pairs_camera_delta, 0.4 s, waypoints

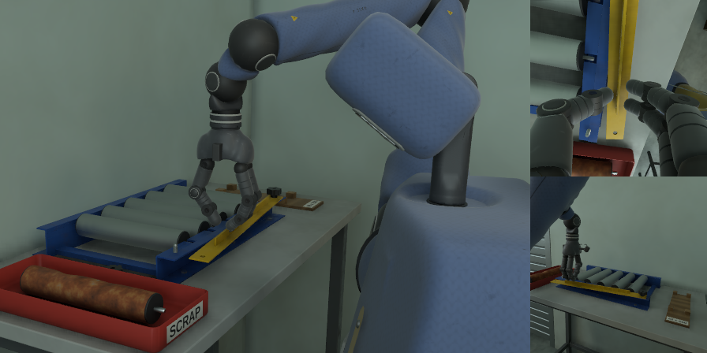R -79 81 1129, -3 98 22, 96 9 -28, 16, tips 0 -19 174, 15 19 176, -15 19 177. Base. Camera 416, 3 -98 -21

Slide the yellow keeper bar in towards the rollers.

position x=-1 y=+15 z=+3 rotation rx=+0.0 ry=+0.0 rz=+0.1 grip=-7 thumb thumb_x=+0 thumb_y=+5 thumb_z=+0 index index_x=+0 index_y=-4 index_z=+0 middle middle_x=+0 middle_y=-5 middle_z=+0 | base forward=+0 left=+0 turn_left=+0.0
